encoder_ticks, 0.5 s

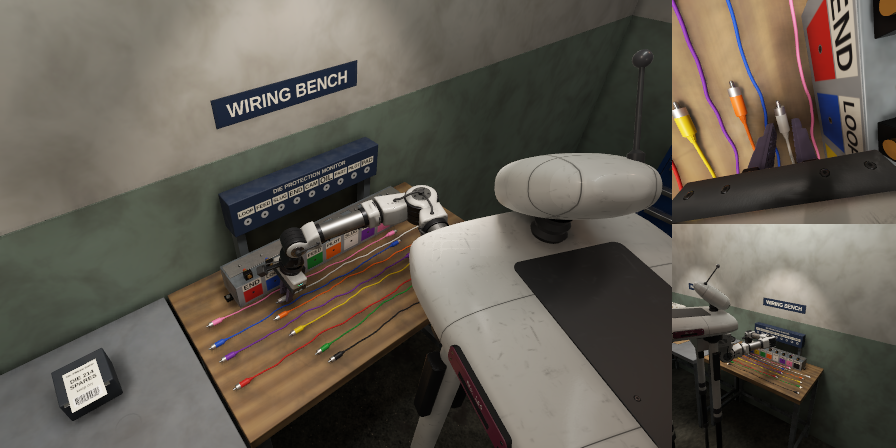R joints 8 95 -99 103 -92 71 -16, 625 379 886, 8 17 -98, 92 36 13, 23. Torso joints 657. Base. Camera -212 439 1872, 73 -19 -65, -26 -97 -1
2138,3128,926,3220,996,2860,1864,23,657,0,0,2048

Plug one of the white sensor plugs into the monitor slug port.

2134,3122,919,3215,988,2854,1863,0,657,0,0,2048
